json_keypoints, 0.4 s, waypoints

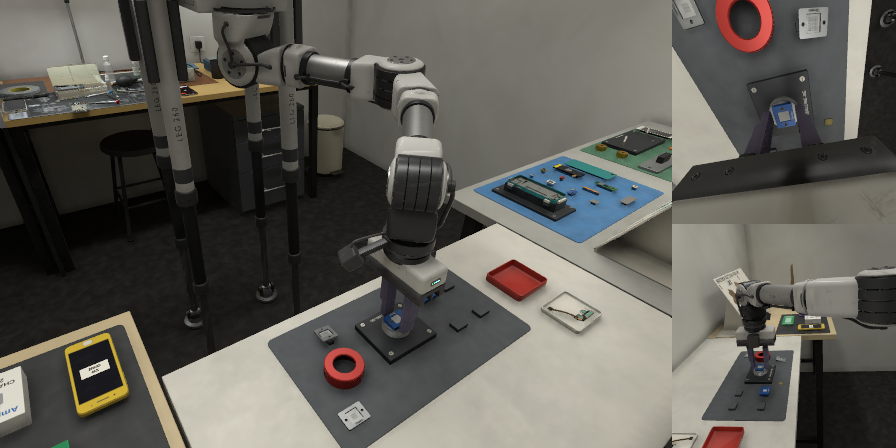R 848 -19 39, 0 2 -100, -100 -7 0, 32. Camera 1180 -348 487, -71 46 -54, 52 85 4
{"arm": {"points": [848.0, -20.8, 159.0, 873.4, -17.1, 39.0, 821.9, -20.9, 39.1]}}

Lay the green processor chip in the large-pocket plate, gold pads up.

{"arm": {"points": [844.6, -17.5, 167.5, 869.7, -12.0, 47.4, 818.6, -19.5, 47.5]}}
